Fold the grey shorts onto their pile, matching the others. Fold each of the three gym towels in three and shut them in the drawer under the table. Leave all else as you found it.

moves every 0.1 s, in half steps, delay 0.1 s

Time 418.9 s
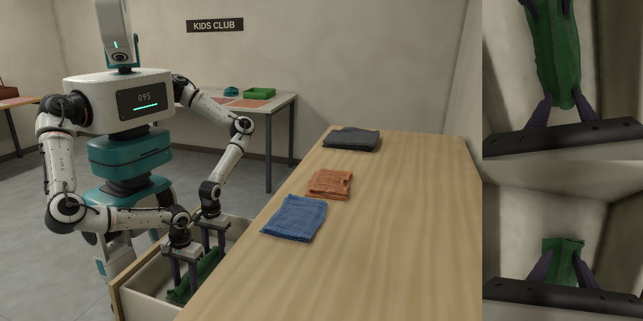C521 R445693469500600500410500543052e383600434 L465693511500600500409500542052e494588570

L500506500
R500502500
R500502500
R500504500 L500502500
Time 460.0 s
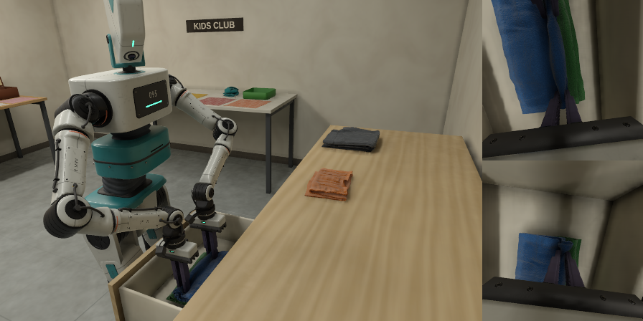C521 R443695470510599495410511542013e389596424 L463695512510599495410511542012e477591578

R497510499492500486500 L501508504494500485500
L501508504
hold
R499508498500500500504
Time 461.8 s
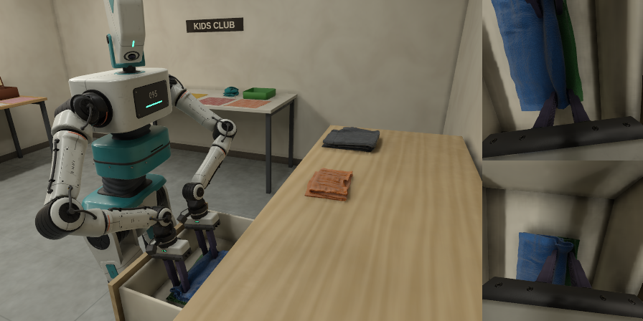C521 R441695471518598491411520541029e386597424 L461695513518598492411520542030e477593578

hold
R496506500
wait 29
R496498501502502506500 L497498503502498506500
R496492501504502511500 L497490503504498509500
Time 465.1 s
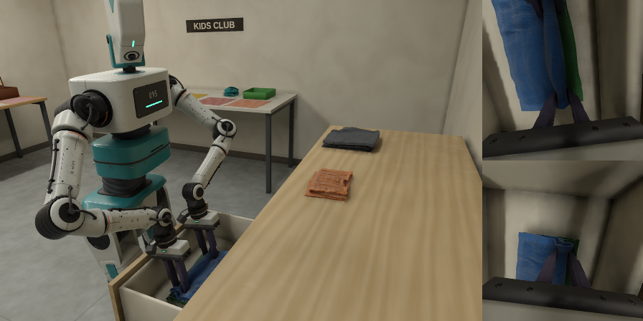C521 R441695471518598492411520541029e386597424 L461695513518598492411519542030e477592579

R498488501504500511500 L499486503504500511497
R498486501504500509500 L499486503504500509509
R498490501 L500490500502500506500
R500496500501500504500
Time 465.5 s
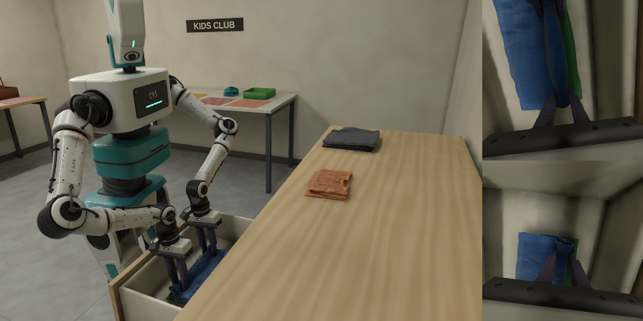C521 R441692471511599494410512542030e388596423 L461692514511599495410512542027e478590579

L500500500
hold
R500500500
hold
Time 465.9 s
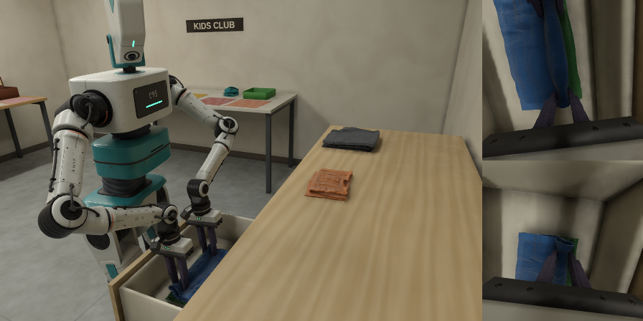C521 R441692471510599495410511542030e388596423 L461692514511599495410512542030e478590579

hold
R504496499503500501540 L503496497501500504540
R506492498503500503500 L504494494502500506500
R507494497504500505500 L506494493504500505500
R507498497505500507500 L507496495505500507500
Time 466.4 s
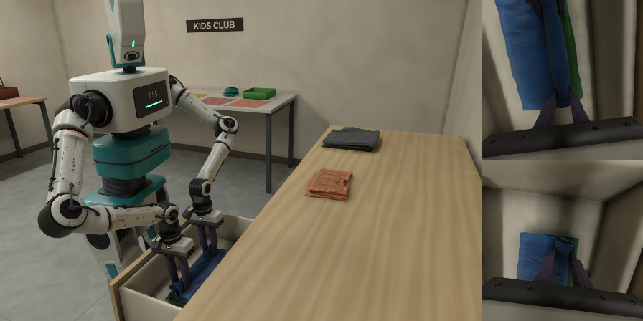C521 R442691471508600496410509543046e389595422 L461691513508600496410509542030e479590579

R509498496503500507500 L509498496503500507500
R511498496503500507500 L509500496503500507500
R510500494503500507500 L513500495503500507500
R511500496502500506500 L512498493503500507500
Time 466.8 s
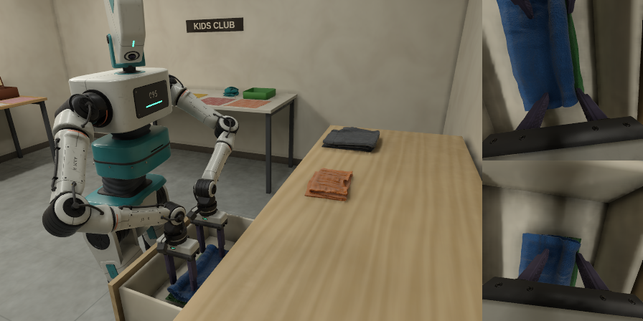C521 R444691470502600499410502543070e392594423 L464691512502600499409502542070e479589577

R509500496501500504500
L502500499
hold
hold
